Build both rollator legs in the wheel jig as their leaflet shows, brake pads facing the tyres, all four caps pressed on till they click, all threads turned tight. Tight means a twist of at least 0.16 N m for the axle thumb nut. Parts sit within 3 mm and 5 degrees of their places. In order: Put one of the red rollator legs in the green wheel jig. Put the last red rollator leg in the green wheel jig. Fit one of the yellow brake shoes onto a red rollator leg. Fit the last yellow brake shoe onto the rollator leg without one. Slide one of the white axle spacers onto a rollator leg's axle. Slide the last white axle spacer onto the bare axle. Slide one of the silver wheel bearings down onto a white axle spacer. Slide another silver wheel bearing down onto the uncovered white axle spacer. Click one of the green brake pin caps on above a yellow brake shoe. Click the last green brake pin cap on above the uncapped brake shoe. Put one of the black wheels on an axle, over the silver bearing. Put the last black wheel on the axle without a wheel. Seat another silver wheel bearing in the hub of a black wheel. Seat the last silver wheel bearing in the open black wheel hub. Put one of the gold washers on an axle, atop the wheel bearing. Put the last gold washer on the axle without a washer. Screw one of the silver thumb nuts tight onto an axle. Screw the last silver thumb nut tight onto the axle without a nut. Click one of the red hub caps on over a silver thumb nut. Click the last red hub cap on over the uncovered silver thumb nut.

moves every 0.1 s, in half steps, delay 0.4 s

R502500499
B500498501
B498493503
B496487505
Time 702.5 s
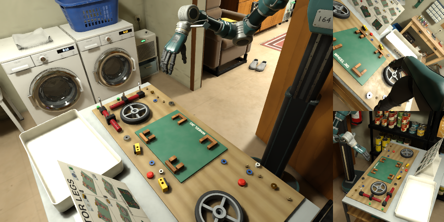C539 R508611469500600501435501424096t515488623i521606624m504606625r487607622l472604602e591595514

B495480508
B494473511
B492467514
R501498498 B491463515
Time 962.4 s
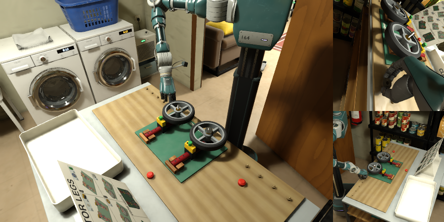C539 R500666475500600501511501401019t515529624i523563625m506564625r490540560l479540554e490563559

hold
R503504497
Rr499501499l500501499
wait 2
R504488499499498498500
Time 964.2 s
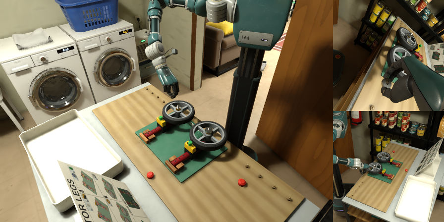C539 R501649471500600500560500420019t515529624i523563625m505564626r490542556l478542551e490557558

R509472460500428500500
R511476457500430500500
R512478455501430502500
R513482451501430502500e472512394
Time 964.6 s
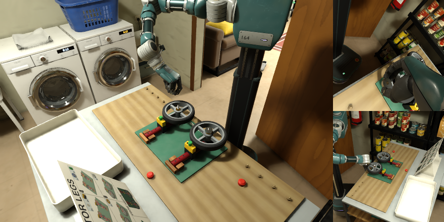C539 R502641465501600500593500462019t514529624i523562625m505564626r490543556l478542551e482562547

R514486446501430502500e479510388
R514494440501432502500e486506379
R516502439500442500500e496512389
R512512453500464500500e501512423
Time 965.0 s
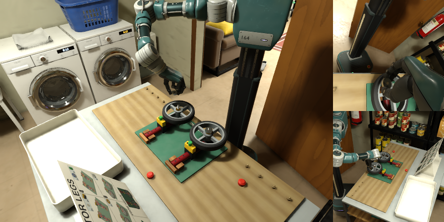C539 R503636457501600500600499508019t514529624i523562625m505564626r490543556l478542551e474567528

R510522476501484502500
R504516493501496502500
hold
hold
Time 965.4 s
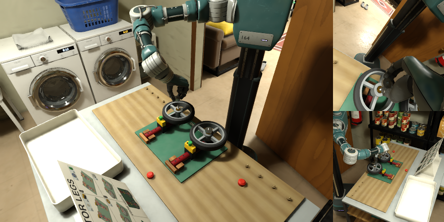C539 R506635444501600500584500554019t514529624i523562625m505564626r490543556l478542551e471568504

R504498501
hold
R503500503
R503502503t501519494i500493498m500488495
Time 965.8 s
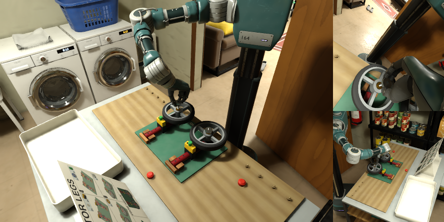C539 R506638441500600501580499559019t514529624i523562625m505564626r490543556l478542551e472570498

R503506503
R505508503
R504508501
R502508501
R502510501
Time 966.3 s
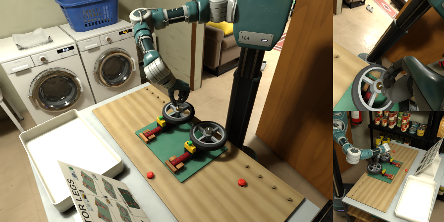C539 R506639441500600500581500559019t514529624i524562625m506564626r490543556l478542551e472570498

R502510501
R504508501
R504508501
R502510501
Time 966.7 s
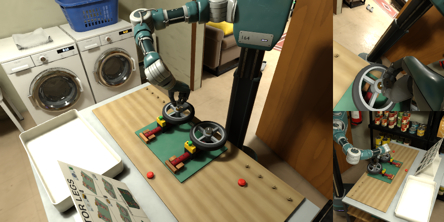C539 R506641441500600500581500559019t514529624i524562625m506564626r490543556l478542551e472571498

R502510501
R502508501
R502508501
hold
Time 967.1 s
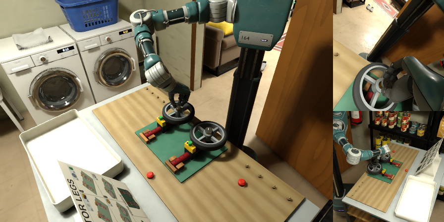C539 R507643441500600500581500559019t514529624i524562625m506564626r490543556l478542551e472572498

hold
R502502501500514500500
R502502501500532500500
R502502501500554500500
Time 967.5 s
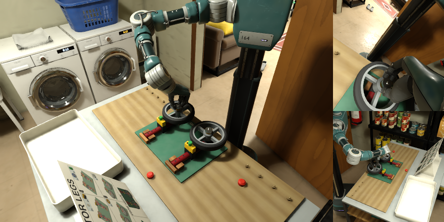C539 R506644441500600500581500559018t514529624i524562625m506563625r490543556l478542551e472573497

R504502501500574500500e499494561
R504502501500592500500t502520494m500488495
R504502501500606500500
R504502501500612500500
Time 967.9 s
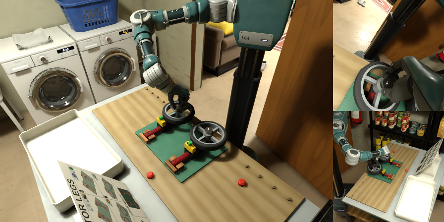C539 R507644441500600500589500546018t514529624i524561624m506564625r490543556l478542551e472573500

R506502500498610501500
R506502500498598501500
R504504501500584500500
R504504499500576500500t504520494
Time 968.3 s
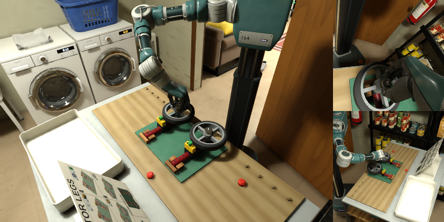C539 R507644441500600501599500489018t514529624i524561624m506564625r490543556l478542551e472571515

R504502499500570500500
R504502501498564501500
R506502500500562500500
R506502500499562498500
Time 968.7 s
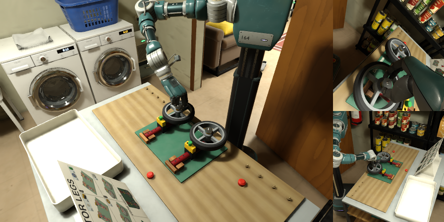C539 R507645441500600501563501422018t514529624i524561624m506564625r490543556l478542551e475568531

R506504498500564500500
R506502498500564500500
R506502498500572500500
R504502499500588500500e487524454
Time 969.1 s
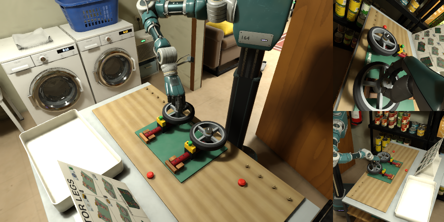C539 R507645440500600501521501402018t514529625i524561624m506563625r490543556l478542551e477567536

R503502497500600500500
R503502497498606501500
R501502498501610502500e491558386
R501502498501612502500
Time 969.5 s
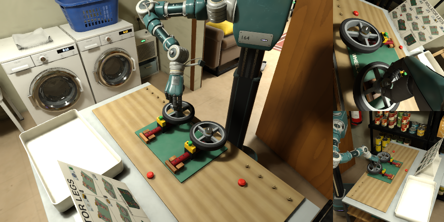C539 R507645440501600501471501404018t514529624i524561624m506563625r490543556l478542551e476569534

R501502496502608501500
R501502498502600501500e514544409
R501502498500592500500e506492411
R501502498501576502500e499458421
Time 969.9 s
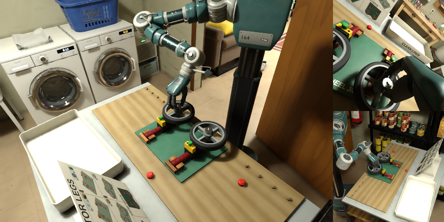C539 R507644440501600500412501452018t514529624i524561624m506563625r490543556l478542551e474579515

R500502500501560502500e499458444
R500502500500550500500e502470462
R500502500500548500500e503482472
R502502499502534499500t505520494
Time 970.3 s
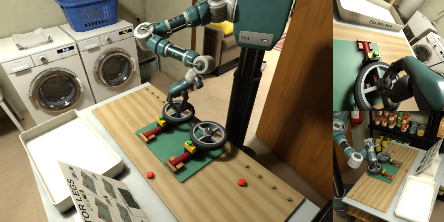C539 R507645440501600500402501520018t514529624i524561624m506564625r490543556l478542551e475585494

hold
R501502498500504500500
hold
Rt503518495i498495499m500490496
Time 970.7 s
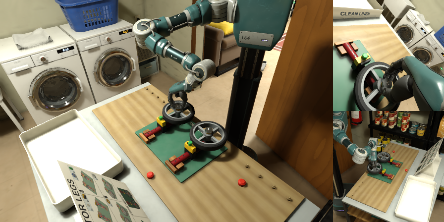C539 R506645440500600500415500553018t514529624i524561624m506564625r490543556l478542551e475578485

R504502501498496501500t501507498i499498499m500496498e498490501
R507502504498492501500t500499500i501500500m500501500e498488501
R507502504500482500500i501501500e496482501
R507500504500470500500t500498500i500501500m500501500
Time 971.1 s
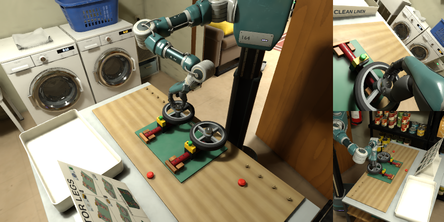C539 R506645440501600501417500556018t515529624i524561624m506563625r490543556l478542551e476579484

R505500503500442500500t499498500i499502500m500502500e490474522
R503500503500412500500t499495500i500504500m500504500
R502498501500394500500t500496500i500505500m500505500r500498503l500499501
R502498501498390501500i499506500r500498506l500498503
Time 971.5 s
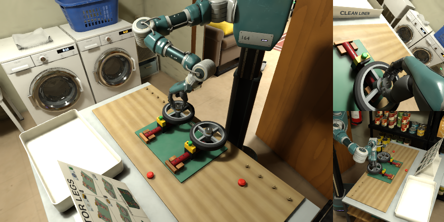C539 R507645440500600500412500547022t515527625i525563625m506565625r490543556l478542551e475576484

R502498501498390501500t501499500i499503500r500499505l500498505
R502498501498390501500r500500503
R502498499498390501500r500500502l502498504
R502498499498390501500t500501500r500500502l501499503
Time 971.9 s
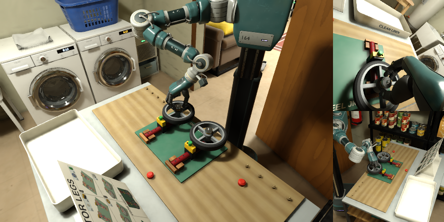C539 R507645440501600501401501484031t515523625i524569625m506569625r490541557l478542551e473571492

R502498499498402499500r500500502l501499503
R502498499498418499500r500500502
R502498499499428498500r500500502
R499498498499434498500l500500501
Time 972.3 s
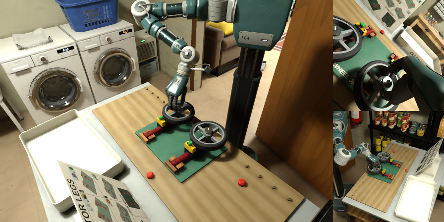C539 R507645441500600501443501418033t515523625i524571625m506571625r490541562l479539557e472566518

R499498498498440499500r500500501
R499498498498444499500
R502498499498444501500
R502500499498442501500
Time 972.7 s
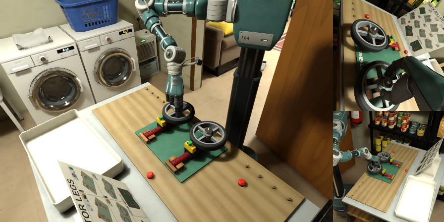C539 R507645441500600502494502400032t515523625i524571625m506571625r490541565l479539559e476564533

R504500501500442500500
R504498499500438500500
R504498501500426500500
R504500501500412500500
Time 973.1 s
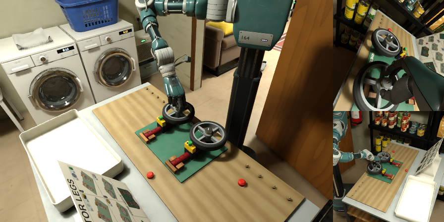C539 R507645441500600501541500409032t515524625i524571625m506571625r490541565l478539559e476563534

R506498498500402500500
R506498498500394500500e489516416
R504500501500390500500
R502500501502390499500
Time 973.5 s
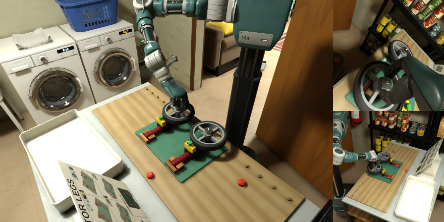C539 R507645441500600501580500440032t515524625i524571625m506571625r490541565l478539559e474562527

R502498501502400499500e501498408
R502500501501416502500
R502500501501432502500
R503500503501444502500
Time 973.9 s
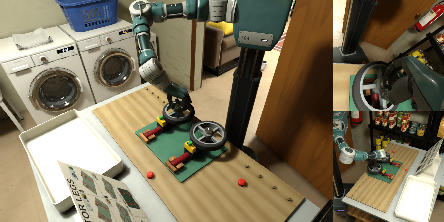C539 R507645440501600500599499513032t515524625i524571625m506571625r490541565l478539559e471565509

R502500501501462502500
hold
R502498501500496500500
hold
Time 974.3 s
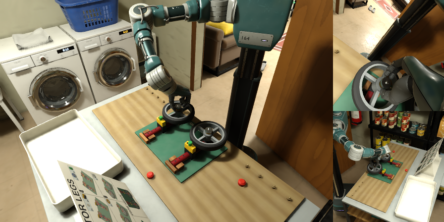C539 R507645440501600500579499562032t515524625i524571625m506571625r490541565l478539559e472565493

Rt500501500i500501500
R502500499501502502500t500506500i500496500m500495500
R500500500
R500500500501504502500t500505500m500495500
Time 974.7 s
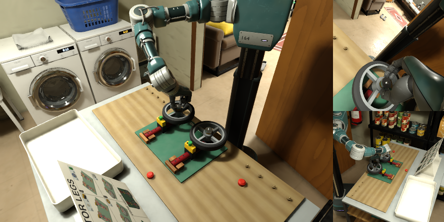C539 R507645440501600500567499574032t515524625i524571625m506571625r490541565l478539559e473565490

Rt500500499i500496500m500495500
R502500501500508500500i500496500m500499500
R502500501500512500500t500499500
R502498501500524500500t500505499i500500499m500498499e497494518
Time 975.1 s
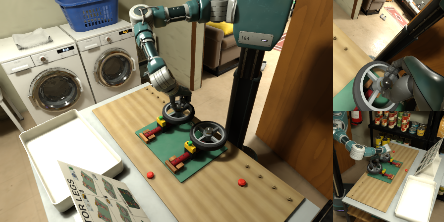C539 R507645440500600501568499574024t515528625i524568625m506566625r490541565l478539559e473565490

R502498499500540500500t501511498i499497499m500494498r500500498l501501498
R502500501498564501500r500500497
R502500501498590501500t502508498l501501497
R503500503500606500500t502509498i499495499r500500497l501500497e498498594
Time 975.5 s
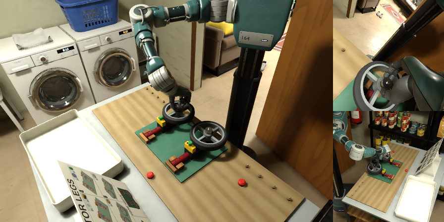C539 R507645440500600501573499568024t515527624i524565625m506565625r490541565l478539559e472565491

R503500503500610500500t502511497i499494498m500495498r500500497
R503500503498610501500t503513496m500494498l500500498
R503500503498610501500t503515495i499493498m499493497r500500497l500500498
R503498503498600501500t504517495i499492498m499492497l500500498
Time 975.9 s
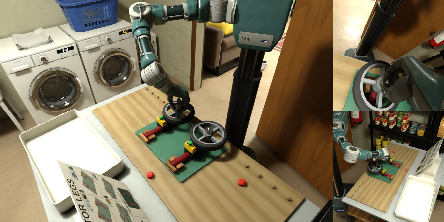C539 R507645440500600501598500522020t514529624i523565625m506564625r490541563l479540557e471565502

R502500501500584500500r500501497l500501498
R504500501500574500500l500501498
R504500501498568501500r500501498
R505498503498562501500
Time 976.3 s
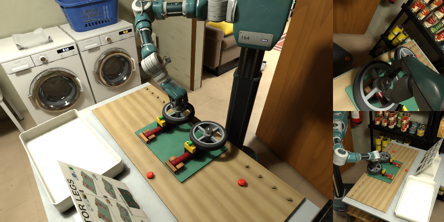C539 R507645440500600501588501453019t514530624i523565625m506563625r490541560l479540554e473565522

R505498503500560500500m500493497r500501499l500501499
R504500501500560500500
R504500501501562502500
R504500501501564502500
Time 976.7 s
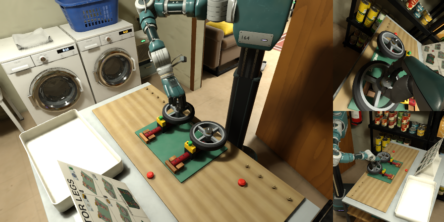C539 R506645441500600501544501410019t515530624i523565625m506563625r490541557l478540552e476564533

R504500501501568502500
R504500501501578502500e487512460
R504500501500592500500
R504498499500602500500e479524404
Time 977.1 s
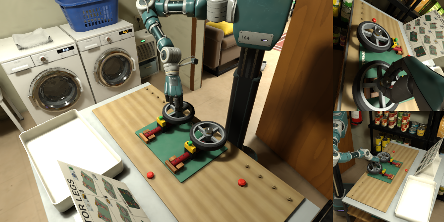C539 R506645441500600501501501400019t515530624i523565625m506563625r490542556l478541551e477565535

R504498499501606502500
R504500499501610504500
R502500499503612503500e502540375
R502498499503592503500
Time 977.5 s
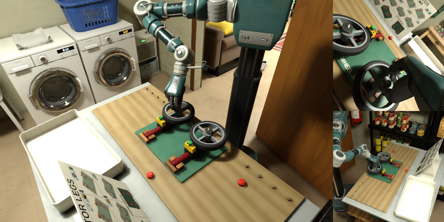C539 R507645441501600500443501418019t515530624i523565625m506563625r490542556l478541551e474568527

R502498499503562503500
R502498501502544501500
R502498501502538499500
R502498501502536499500
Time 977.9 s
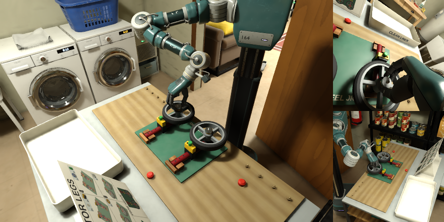C539 R507645441501600500402501482019t514530624i523565625m506563624r490542556l478541551e472576502

R502498501501536502500e506504476
R502498501501548502500e503488466
R502498499500562500500e503478460
R502498499502554499500e502482470
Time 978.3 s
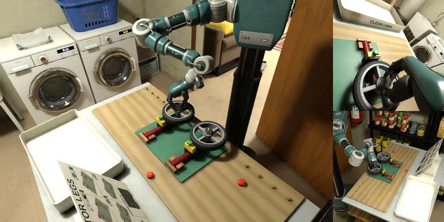C539 R507645441500600500401500515019t514530624i523565625m506563624r490542556l478541551e474580493

hold
hold
R502498501500500500500t503516495m500494498r499501499
R502498501500496500500t501508498i500496499m500497499
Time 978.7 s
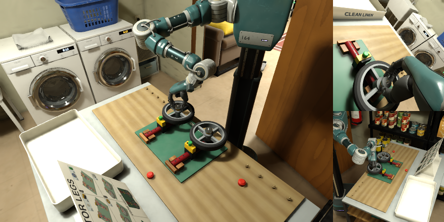C539 R507645440500600500413500550019t514530624i523565625m506563624r490542556l478541551e475579486

R502498501500490500500t500499500i500501500m500500499r500499500
R502498501500480500500m500501500r501499500
R502498501500466500500t500499500i500502500m500502500
R502500501500434500500t500499500i500502500m500503500
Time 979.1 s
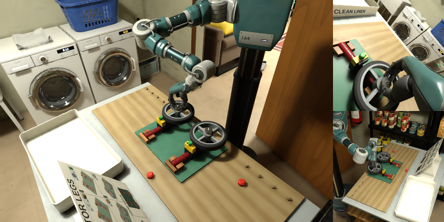C539 R507645441500600500416500555019t514530624i523565625m506563625r490543556l478541551e475578484

R502500501500406500500t500497500i500503500m500504500e486466548
R502498501500394500500t500496500m500504500
R502498501500390500500i500501500m500502500
R502500501500390500500m500502500r499500503l500499501e492468619
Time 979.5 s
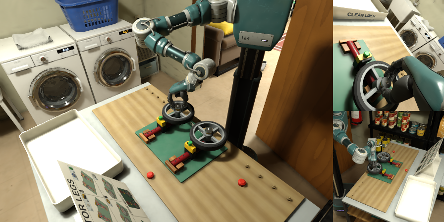C539 R507645441500600500407500537023t515527624i524567625m506564625r491542556l478541551e475577485

R504498501498390501500i500501500r499499503l501498505
R504498501498390499500r500499507l500499504
R502498501499392498500l500499503
R502498501499404498500r500499504l500500502
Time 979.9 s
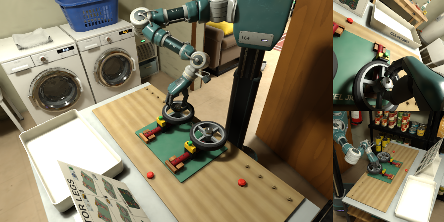C539 R506645441500600501408501461030t515524624i523569625m506568625r491542556l478541551e472571499

R502498499498420499500m500501500r500499503
R501500498498428499500r500500502l500500502
R501500498498434499500r500500502
R502498499498440499500l500500502
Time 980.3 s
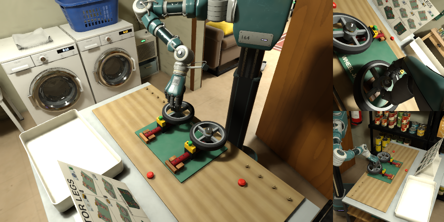C539 R507645441500600502463502407031t515523624i523570625m506569625r491541563l478540555e474565525

R500498500499444498500
R502500499500442500500
R502498499500440500500l501500501
R504498499500440500500
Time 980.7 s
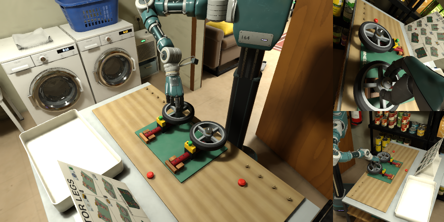C539 R507645441499600501514501401032t515523624i523570625m506570625r490540565l478540557e476564534

R504498499500436500500e492506471
R504500501500422500500
R505500503499410498500
R506498498499400498500
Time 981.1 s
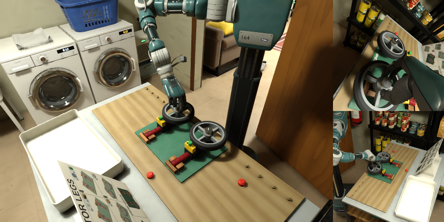C539 R506645441500600501549501413032t515523624i523570625m506570625r490540566l478540559e476563532

R506498498500392500500
R504498501500388500500
R502500501502392501500e498500399
R502500501502406501500
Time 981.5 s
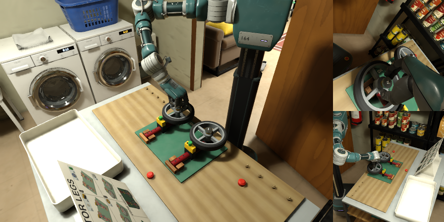C539 R506645441500600500592500460032t515523624i523570625m506570625r490540566l479540559e473564522

R502498501501420502500
R503500503501436502500
R502500501501448502500e506498457
R502500501502468501500
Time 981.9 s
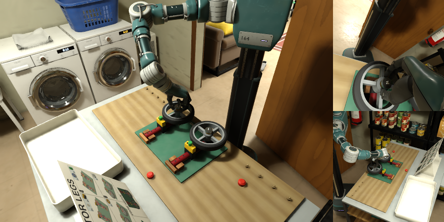C539 R507645440501600500593499537032t515523624i523570625m506570625r490540566l479540559e471565502

hold
hold
hold
hold
